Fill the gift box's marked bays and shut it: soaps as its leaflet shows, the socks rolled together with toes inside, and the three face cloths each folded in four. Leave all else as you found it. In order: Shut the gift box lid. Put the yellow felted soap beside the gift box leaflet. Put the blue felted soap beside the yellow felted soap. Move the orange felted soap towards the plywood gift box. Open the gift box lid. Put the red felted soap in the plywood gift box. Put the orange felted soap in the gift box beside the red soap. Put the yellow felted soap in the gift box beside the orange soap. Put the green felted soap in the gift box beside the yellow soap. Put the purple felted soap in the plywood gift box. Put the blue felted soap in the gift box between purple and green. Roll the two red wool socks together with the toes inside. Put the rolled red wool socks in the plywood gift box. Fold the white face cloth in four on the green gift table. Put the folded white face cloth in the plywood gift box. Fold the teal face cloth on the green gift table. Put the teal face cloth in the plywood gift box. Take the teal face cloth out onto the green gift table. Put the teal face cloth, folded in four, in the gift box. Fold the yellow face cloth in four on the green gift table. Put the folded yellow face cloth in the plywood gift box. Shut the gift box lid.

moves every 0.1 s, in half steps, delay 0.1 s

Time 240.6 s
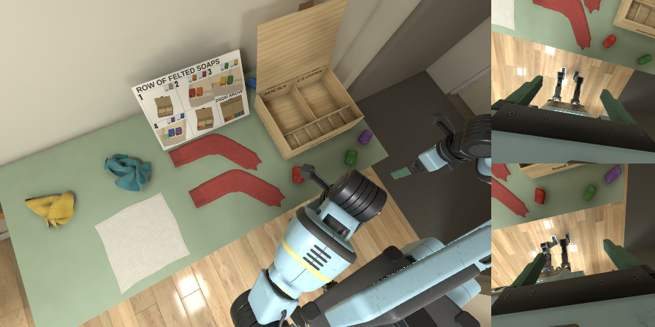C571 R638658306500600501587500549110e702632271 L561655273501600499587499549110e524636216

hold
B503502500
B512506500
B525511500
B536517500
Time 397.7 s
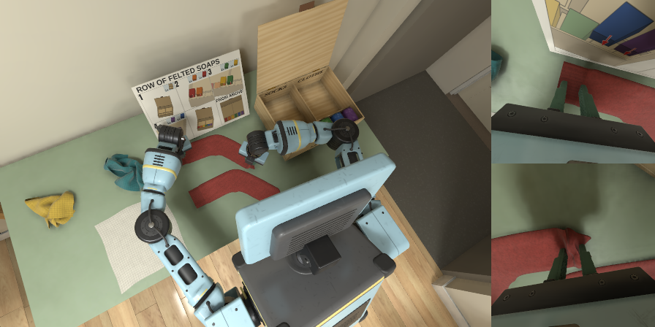C571 R534757338499600500590501457023e611698347 L459759341500600500587500549021e455697264

L500500500500500500497
R500502500500500500497
L500500500500500500497
R502502499499500498497
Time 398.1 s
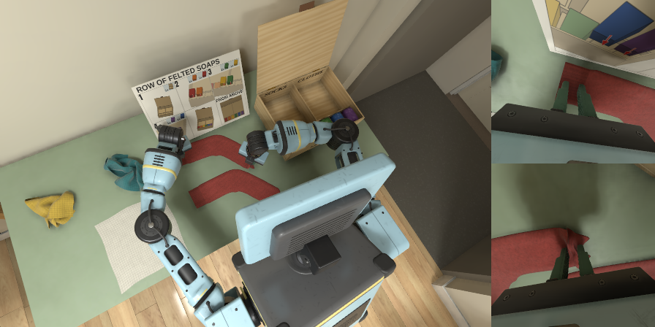C571 R534757338499600501590501457018e611698347 L459759341500600500587500549015e454697264

L500500500500500500497
R500502500500500500497
L500500500500500500497
R502502499500500500497
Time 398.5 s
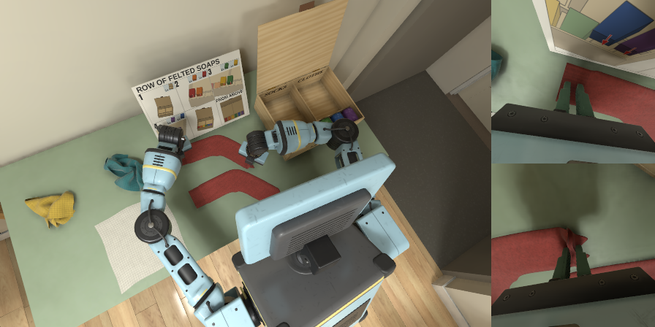C571 R534757338500600501590501457012e610698347 L459759341500600500587500549008e454697264

L501500502500500500497
R500502500497500499497
L500500500
R500502500500500500500
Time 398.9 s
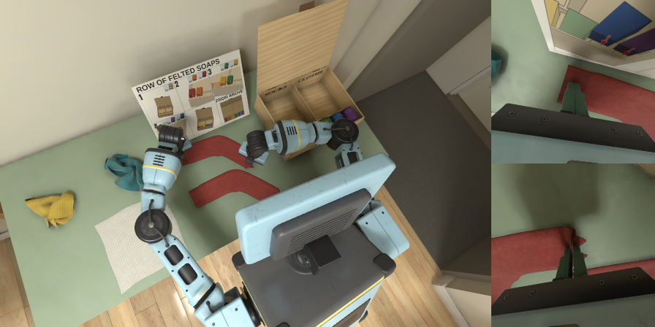C571 R534757338500600500590500457004e611698347 L459759341500600500587500549000e455697264

hold
hold
R502502499500500500508
hold
hold
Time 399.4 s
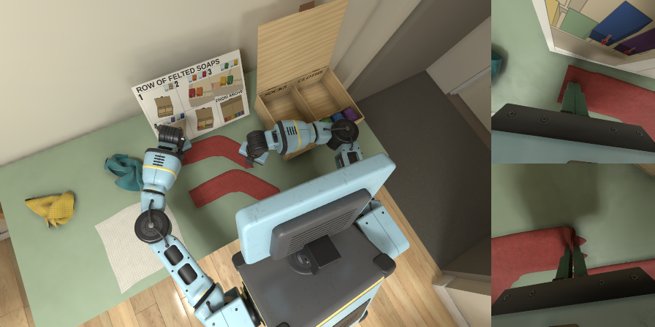C571 R534757338500600500590500457005e611698347 L459759341500600500587500549000e454697264

hold
hold
L506490504500500500540
L515480509500500500540
L523482512500500500538
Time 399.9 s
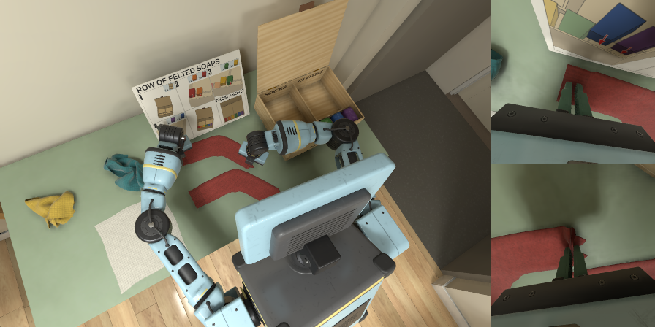C571 R534757338500600501590501457005e611698347 L460758341500600500587500549015e455696264

L527494513
L522504510
L514510507
L506516504
